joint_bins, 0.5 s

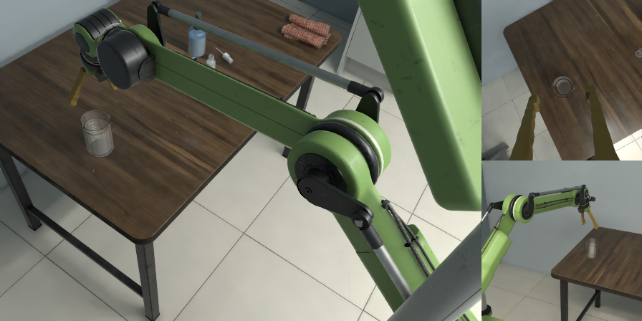R joints -79 53 100 -5 68 12, 264 1029 240, 14 36 -92, 93 -38 0, 96. Torso joints 178. Camera -336 353 1043, 59 25 -77, 49 -86 10

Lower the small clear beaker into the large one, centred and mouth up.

done
